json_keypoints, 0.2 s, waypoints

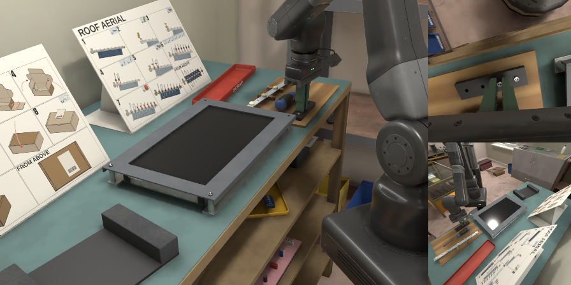R 511 -25 32, 0 0 -100, -49 87 0, 7. Base. Camera -507 599 549, 83 -30 -47, -36 -93 -4
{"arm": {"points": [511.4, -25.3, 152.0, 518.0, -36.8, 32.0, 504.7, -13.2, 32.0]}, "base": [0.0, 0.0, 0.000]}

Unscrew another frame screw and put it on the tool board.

{"arm": {"points": [511.5, -26.0, 150.4, 516.4, -34.4, 30.4, 506.5, -17.0, 30.4]}, "base": [-0.1, 0.0, 0.000]}
